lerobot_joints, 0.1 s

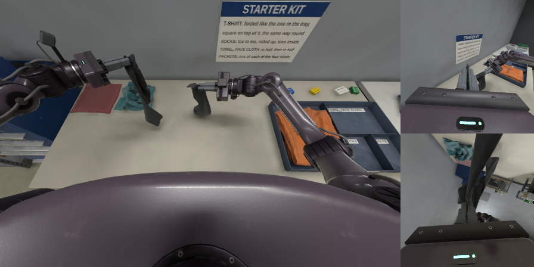R joints 38 33 -38 83 -53 24 11, 567 -3 281, 16 97 -16, -92 10 -37, 2. L joints 111 97 -118 118 -7 28 -101, 527 247 431, 61 -78 -15, -78 -62 0, 3. Torso joints 843. Base. Head 0 63. Camera 118 1 714, 45 0 -89, 0 -100 0
{"right_j1.pos": 37.6, "right_j2.pos": 33.1, "right_j3.pos": -37.6, "right_j4.pos": 82.8, "right_j5.pos": -52.7, "right_j6.pos": 24.5, "right_j7.pos": 11.0, "right_grip.pos": 2, "left_j1.pos": 111.3, "left_j2.pos": 96.7, "left_j3.pos": -118.4, "left_j4.pos": 118.1, "left_j5.pos": -7.5, "left_j6.pos": 28.4, "left_j7.pos": -101.1, "left_grip.pos": 3, "t1.pos": 843.3, "forward.pos": 0.0, "left.pos": 0.0, "turn_left.pos": 0.0, "pan.pos": -0.1, "tilt.pos": 63.0}

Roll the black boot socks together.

{"right_j1.pos": 37.6, "right_j2.pos": 33.2, "right_j3.pos": -37.6, "right_j4.pos": 82.8, "right_j5.pos": -52.7, "right_j6.pos": 24.5, "right_j7.pos": 11.0, "right_grip.pos": 0, "left_j1.pos": 111.3, "left_j2.pos": 96.7, "left_j3.pos": -118.4, "left_j4.pos": 118.1, "left_j5.pos": -7.5, "left_j6.pos": 28.5, "left_j7.pos": -101.1, "left_grip.pos": 2, "t1.pos": 843.3, "forward.pos": 0.0, "left.pos": 0.0, "turn_left.pos": 0.0, "pan.pos": 0.0, "tilt.pos": 63.0}
